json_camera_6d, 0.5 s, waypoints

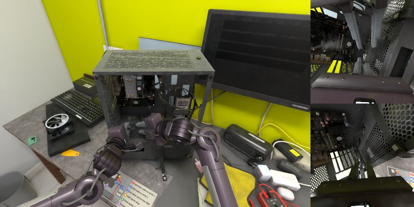R -60 99 627, -69 6 72, 34 91 25, 22. L -120 97 647, 11 -39 92, 16 92 37, 5. Base. Head 0 38. Camera 680, 0 -79 -61
{"right": {"position": [-0.060, 0.099, 0.627], "rotation": [0.640, -0.417, 0.645, 0.338, 0.907, 0.251], "gripper": 0.022}, "left": {"position": [-0.120, 0.097, 0.647], "rotation": [0.981, -0.108, -0.163, 0.162, 0.916, 0.366], "gripper": 0.005}, "base": [0.000, 0.000, 0.000], "head": [-0.001, 0.658]}

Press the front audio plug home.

{"right": {"position": [-0.072, 0.105, 0.632], "rotation": [0.615, -0.386, 0.687, 0.319, 0.919, 0.230], "gripper": 0.000}, "left": {"position": [-0.114, 0.093, 0.652], "rotation": [0.977, 0.015, -0.211, 0.079, 0.898, 0.432], "gripper": 0.000}, "base": [0.000, 0.000, 0.000], "head": [-0.002, 0.659]}
